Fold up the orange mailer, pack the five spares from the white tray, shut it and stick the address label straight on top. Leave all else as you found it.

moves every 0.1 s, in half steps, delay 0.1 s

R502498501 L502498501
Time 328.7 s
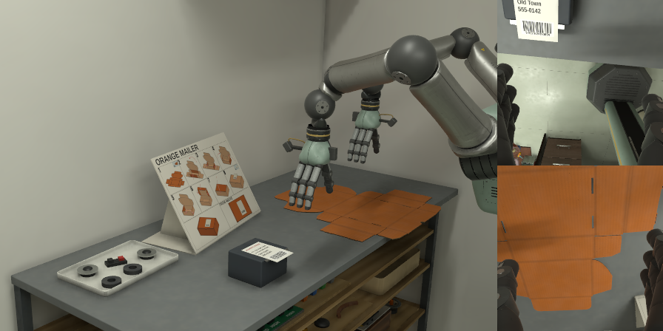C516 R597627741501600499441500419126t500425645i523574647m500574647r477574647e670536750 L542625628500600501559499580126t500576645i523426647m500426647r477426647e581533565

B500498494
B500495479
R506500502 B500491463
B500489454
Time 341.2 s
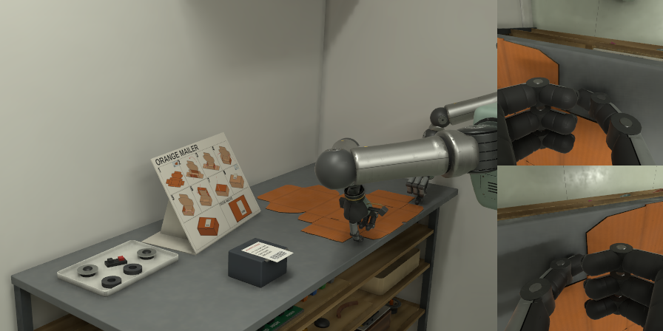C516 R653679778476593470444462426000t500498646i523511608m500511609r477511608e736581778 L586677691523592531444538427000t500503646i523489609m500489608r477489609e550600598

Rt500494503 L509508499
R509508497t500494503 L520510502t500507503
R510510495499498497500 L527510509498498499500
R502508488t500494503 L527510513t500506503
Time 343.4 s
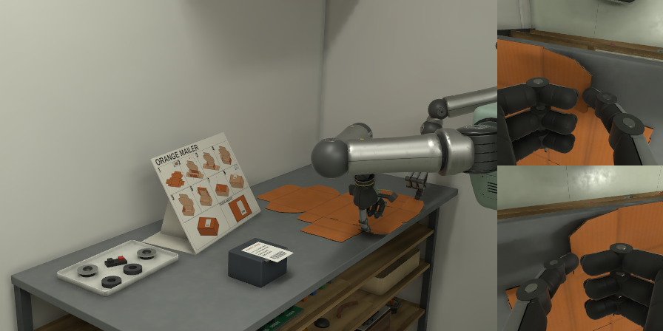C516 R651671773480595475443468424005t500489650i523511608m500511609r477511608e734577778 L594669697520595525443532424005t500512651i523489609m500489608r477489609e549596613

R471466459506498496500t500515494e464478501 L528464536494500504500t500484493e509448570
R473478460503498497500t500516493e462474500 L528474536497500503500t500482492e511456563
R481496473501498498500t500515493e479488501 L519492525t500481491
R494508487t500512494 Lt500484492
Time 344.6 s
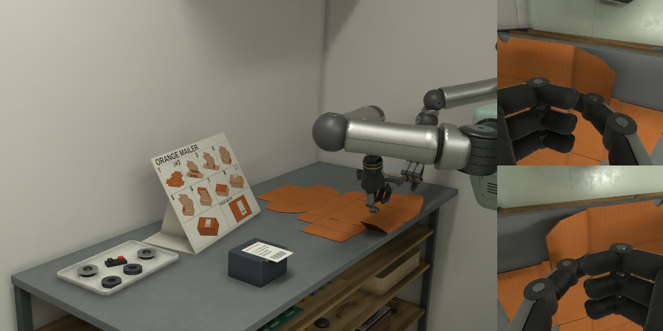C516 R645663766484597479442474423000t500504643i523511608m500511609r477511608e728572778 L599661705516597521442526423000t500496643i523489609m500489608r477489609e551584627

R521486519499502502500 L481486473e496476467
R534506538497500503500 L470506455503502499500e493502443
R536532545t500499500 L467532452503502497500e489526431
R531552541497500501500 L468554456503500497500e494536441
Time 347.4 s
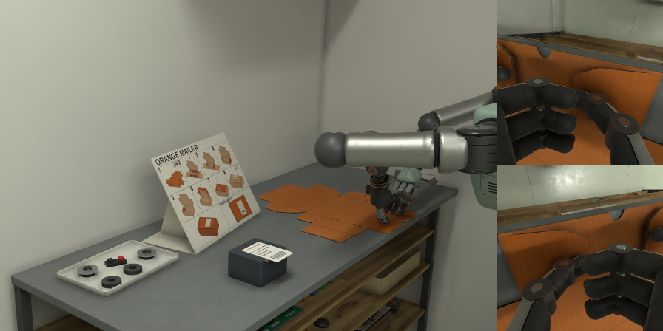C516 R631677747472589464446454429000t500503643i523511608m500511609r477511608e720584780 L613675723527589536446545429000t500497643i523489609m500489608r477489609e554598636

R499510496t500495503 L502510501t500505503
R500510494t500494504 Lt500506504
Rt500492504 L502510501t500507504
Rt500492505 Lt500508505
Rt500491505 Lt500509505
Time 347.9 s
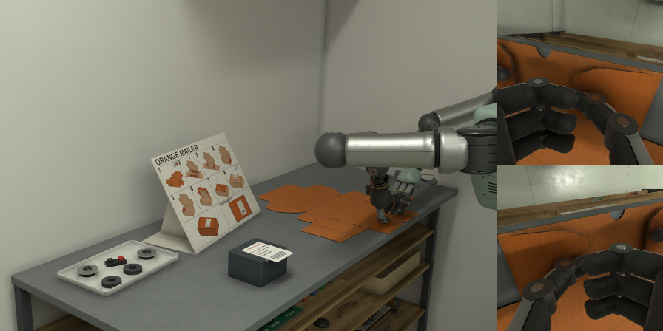C516 R631677747472589464446454429000t500504643i523511608m500511609r477511608e720584780 L613676723527589536446546429000t500496643i523489609m500489608r477489609e554598636

Rt500490505 Lt500510506
Rt500489506
R501498496 L501498498t500511506
R503478499501500496500t500488506 L499478496497500501500t500512506
R507448504504500495500t500489505e503464497 L495448490495500503500e501458503
R511418506506500496500e510450495 L494418487494500504500t500507503e498438506
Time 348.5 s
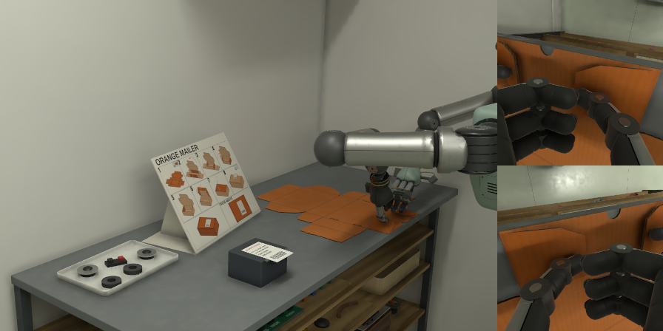C516 R631674747473589464445455429000t500496647i523511608m500511609r477511608e720583780 L613673723527590535446545429000t500504647i523489609m500489608r477489609e553597636

R520412523508500496500t500500499e517454493 L481412475494500506500t500500499
R528428545508500494500t500506497e519464493 L462428461492500506500t500494497
R528452568509500492500t500507497e514470494 L440452451492500506500t500493497
R528478583507500492500e508482496 L426478451492500506500
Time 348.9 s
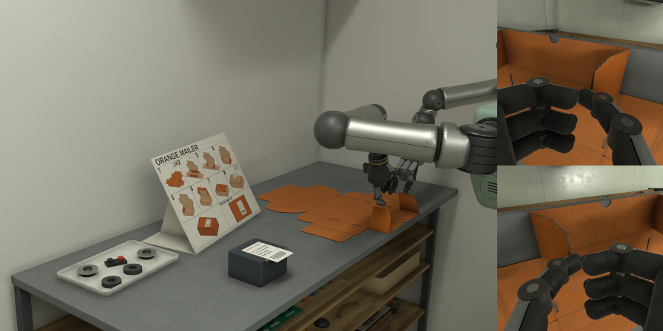C516 R636658755476592470444461427000t500496647i523511608m500511609r477511608e725574779 L606656716523592531444538427000t500504647i523489609m500489608r477489609e552584633

R516498587506500496500e497488497 L417498458492500504500t500497498
R503512589505500497500t500502499e481494500 L413514470494500504500t500498499
R485520586506500500500 L411522488499500504500
R464524579505500504500 L412526512503500505500
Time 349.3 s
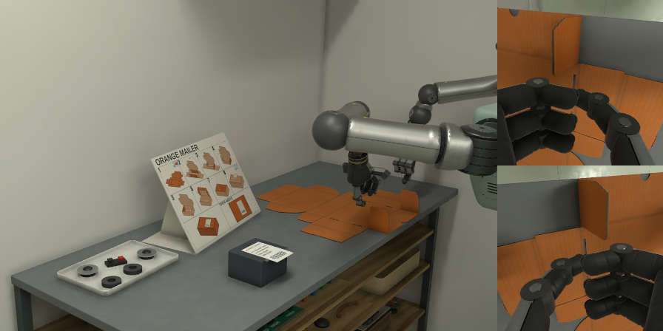C516 R638658775479594473443466425000t500499646i523511608m500511609r477511608e725571778 L587657709520594527443533425000t500500645i523489609m500489608r477489609e550582621

R451528574504500506500 L414528527506500506500
R443526572504500508500 L414528533506500506500
R442524570506500508500 L416526532506500506500
R442524570506500508500 L418526532506500506500
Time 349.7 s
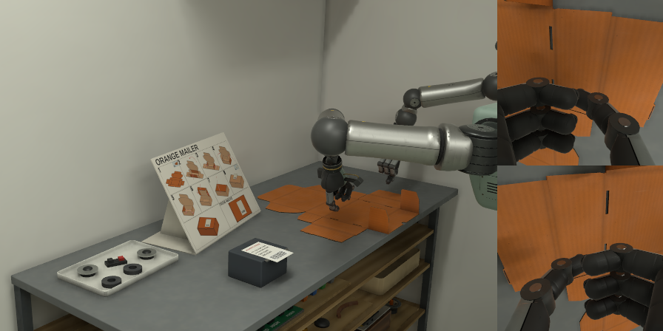C516 R627665792475594475445465424000t500500645i523511608m500511609r477511608e713574779 L568663715517594530441534427000t500500645i523489609m500489608r477489609e550585620

R444524568506500508500 L418526532506500506500e502508526
R448524563504502508500 L423524532506500506500e505504531
R455520555504502508500 L434518527506500506500
R466514540504500508500 L452516518504500506500
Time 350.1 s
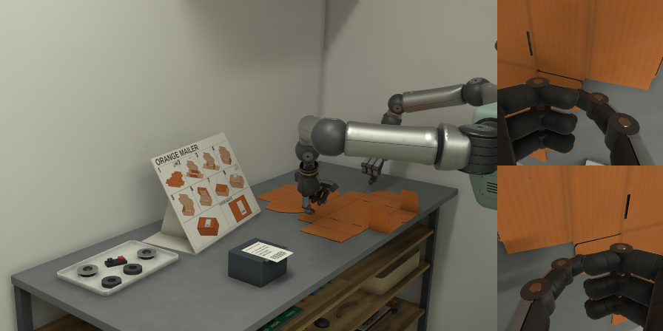C516 R615670807470593478446464424000t500500645i523511608m500511609r477511608e696579777 L550668723513593534440535428000t500500645i523489609m500489608r477489609e550587625

R483506522 L472508510
R496500507 L491500503
L501498498502500501500
hold
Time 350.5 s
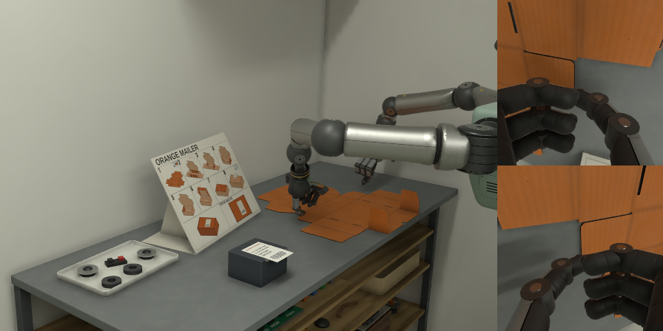C516 R611672812468592479447464423000t500500645i523511608m500511609r477511608e689582775 L545670725512593536439535429000t500500645i523489609m500489608r477489609e551588627

R501498496
hold
R501502498 L503502499
R501518496 L504518501
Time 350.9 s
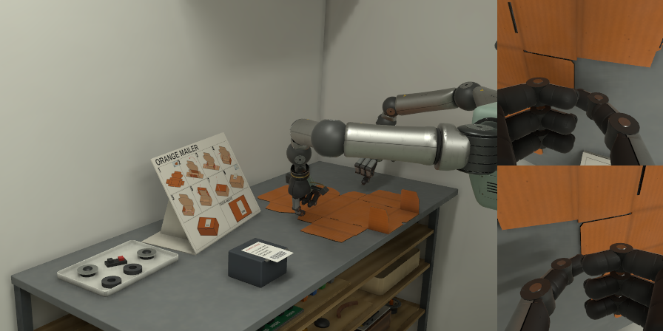C516 R611672812468592479447464423000t500500645i523511608m500511609r477511608e689582775 L545670725512592536439536429000t500500645i523489609m500489608r477489609e551588627

R500534494499500502500 L504532501503500499500
R499538496 L504538501
R498532493497500501500 L503532503
R492518485 L511518510
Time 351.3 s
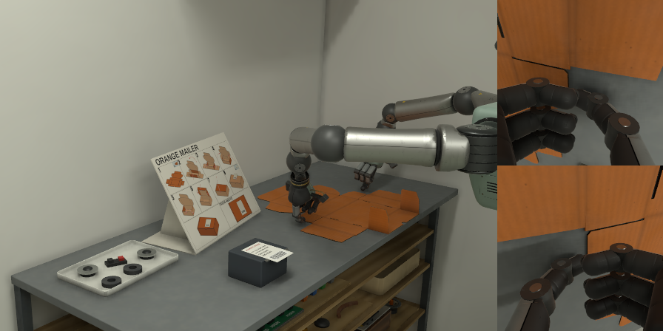C516 R611679812467592479448463423000t500500645i523511608m500511609r477511608e688586775 L545677726513592537439537429000t500500645i523489609m500489608r477489609e551591627

R488502479 L516506516
R488500479 L518504516t500503502
R489500482 L516502516t500503502
R491498482 L514500515t500502501
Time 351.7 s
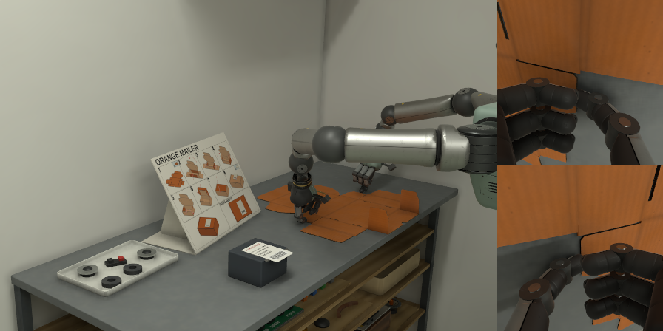C516 R609680809467592479447463423000t500497646i523511608m500511609r477511608e687587774 L547677728512592537440536429000t500500645i523489609m500489608r477489609e551592630

R490496484 L512498514
R492494487498496499500 L511496512503504499500t500498500
R493486489500494500500t500507497 L510490509503504499500
R493478489500494500500 L508480509500506500500
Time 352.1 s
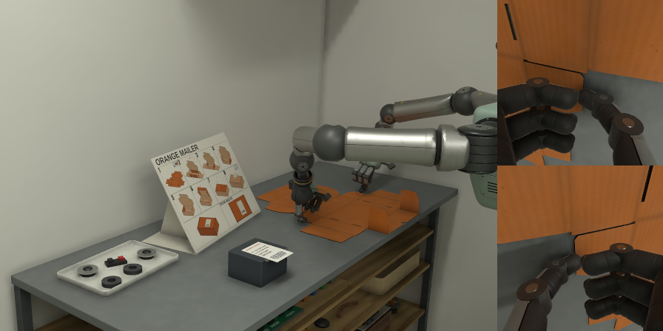C516 R608678808468592478448464423001t500492648i523511608m500511609r477511608e686587774 L548676729512592537439536430000t500506647i523489609m500489608r477489609e552592631

R494470487501494498500t500509496 L509470511497506501500t500493498
R491464482504494495500t500510495 L512462514495506503500
R488460477504494493500t500511495 L516458516493506502500
R484460472506494496500t500512494 L520456523494506504500t500488495e516466543
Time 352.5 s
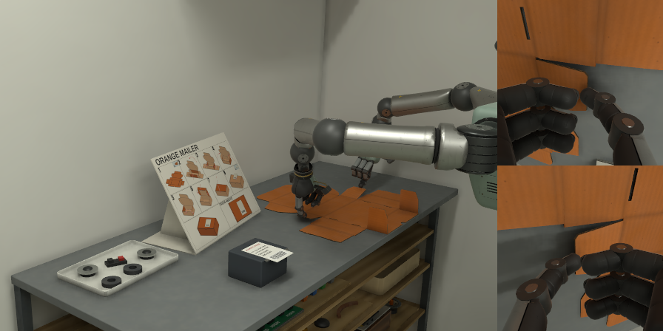C516 R607672807472594480450468420001t500493648i523511608m500511609r477511608e685582773 L548671731512594532436532431002t500509649i523489609m500489608r477489609e552589634

R479462466506498496500t500513494e485468489 L526458529494502504500t500487494
R474466458506500496500t500513494 L534462538494500504500t500486493
R472476457504500495500t500512494 L533472540497500503500t500485493
R488486479t500502500 L515484519497500503500t500496498
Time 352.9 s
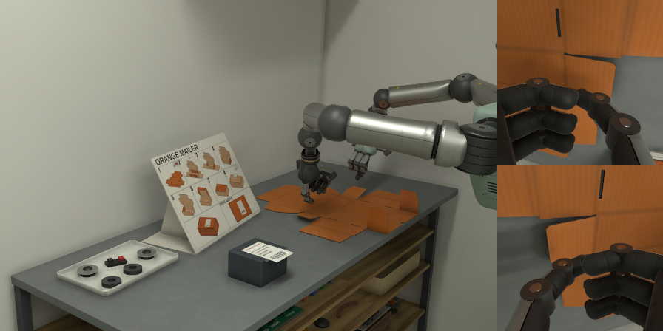C516 R602664800476596484450474418000t500503643i523511608m500511609r477511608e683575771 L553663737509596527434526430000t500500645i523489609m500489608r477489609e556581643

Rt500497502 Lt500501501
Rt500495503 Lt500503502
Rt500496502
R501498498
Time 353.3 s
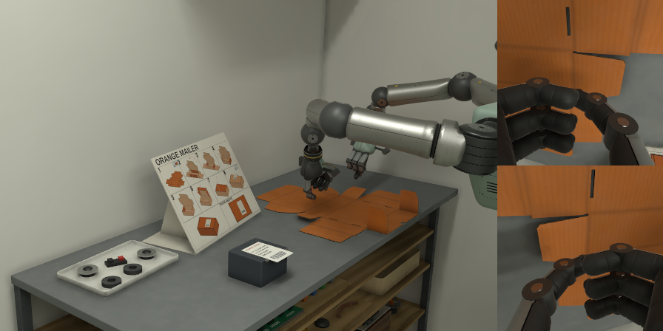C516 R601663799476596485449474418000t500502644i523511608m500511609r477511608e682573770 L554661738508596527434525430000t500498645i523489609m500489608r477489609e558580646

hold
R502492501 Lt500501500
R504480506
R517484520
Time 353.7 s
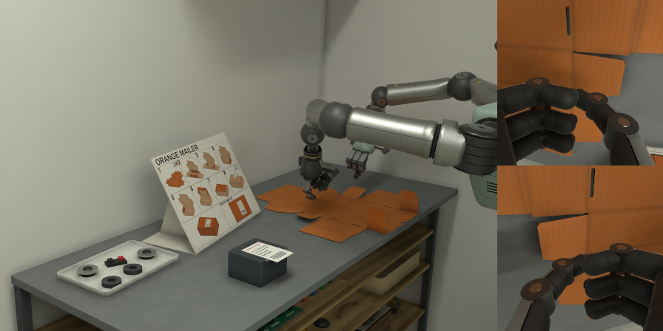C516 R601662800476596485449474418000t500501645i523511608m500511609r477511608e682573770 L554661738508596527434525430000t500499645i523489609m500489608r477489609e557580646

R532506538499500502500
R538532544497500503500
R535554541496502505500
R521566526496506505500
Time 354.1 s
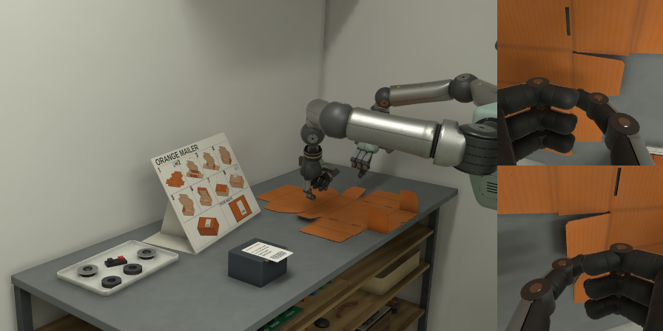C516 R607665808475595483449472418000t500501645i523511608m500511609r477511608e683575771 L554661738508596527434525430000t500500645i523489609m500489608r477489609e557580646

R507574504498510506500
R494554487501510504500
R488522477
R486490477
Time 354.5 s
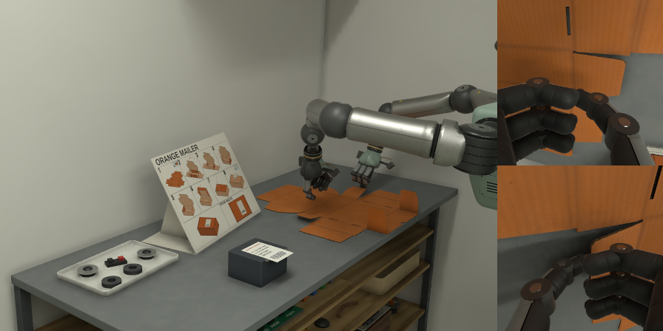C516 R607679809471594484445469422000t500501645i523511608m500511609r477511608e686585774 L554661739508596527434525430000t500500645i523489609m500489608r477489609e557580646

R489476482500500500500
R490468484
R488464479
R485464474
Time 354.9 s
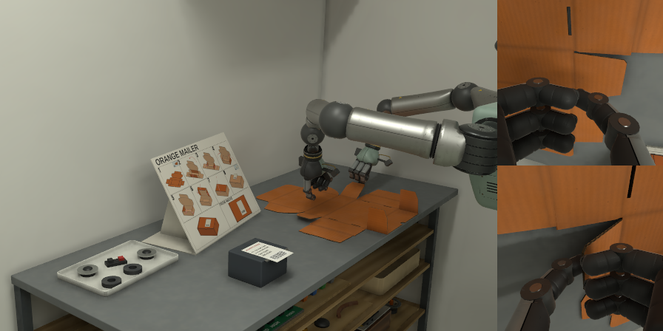C516 R605674805471594484445469422000t500500645i523511608m500511609r477511608e686582774 L554661738508596527434525430000t500500645i523489609m500489608r477489609e557580646

R479466468497500501500
R473472460497500503500
R469478454497498503500
R465484451495498503500
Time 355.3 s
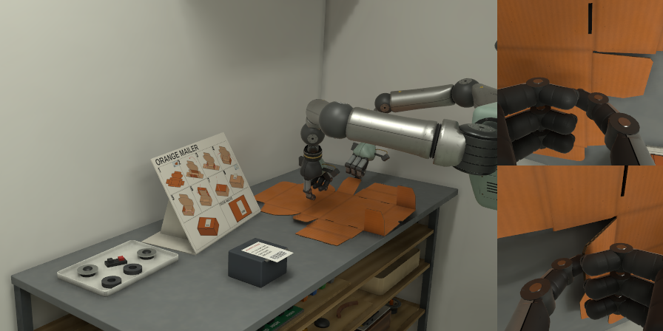C516 R599667798469593482446468423000t500500645i523511608m500511609r477511608e686579773 L554661738508596527434525430000t500500645i523489609m500489608r477489609e557580646

R463494446494498504500e480500491
R465510447492500506500
R465522451491500508500
R469534459491498508500
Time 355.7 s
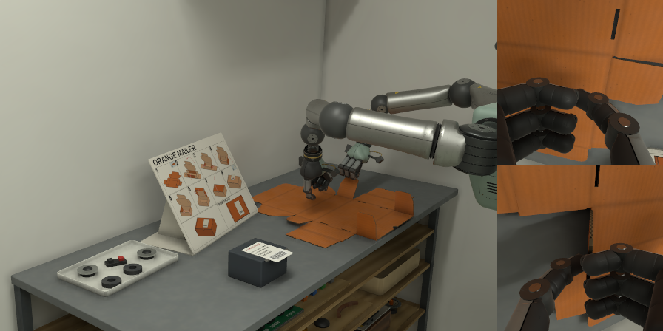C516 R591668787466591477447462424000t500499645i523511608m500511609r477511608e683579772 L554661738508596527434525430000t500500645i523489609m500489608r477489609e557580646

R477540467491498508500
R486536479494498506500
R494528486t500502499
R496516492499500502500t500502499
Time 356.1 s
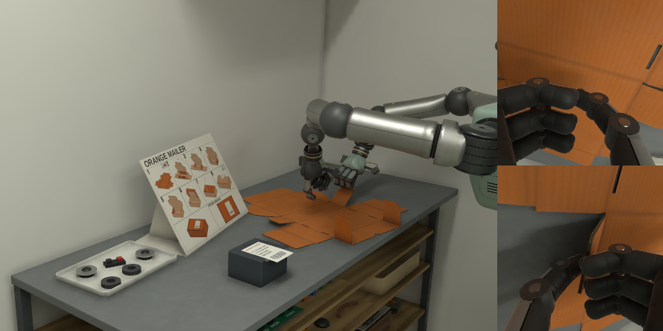C516 R586676781463588472450455425000t500499645i523510606m500511609r477511608e681586771 L555661738508596527434525430000t500500645i523489609m500489608r477489609e558580646

R499508496t500501500i500501503
R501504496i500501501
R501502496i500501501
R501502498
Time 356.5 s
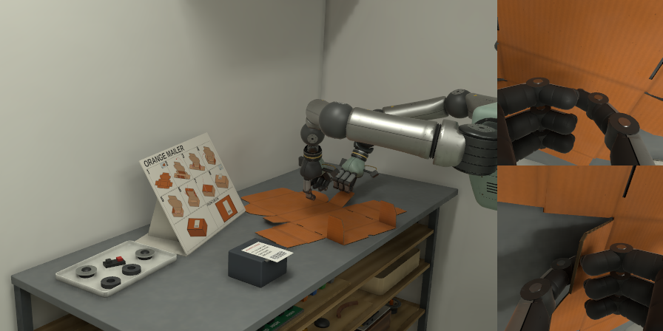C516 R586678780462588472450455426000t500499645i523511608m500511609r477511608e680588771 L554661738508596527434525430000t500500645i523489609m500489608r477489609e557580646

R501502498
R501502496
R501502496
L503498499
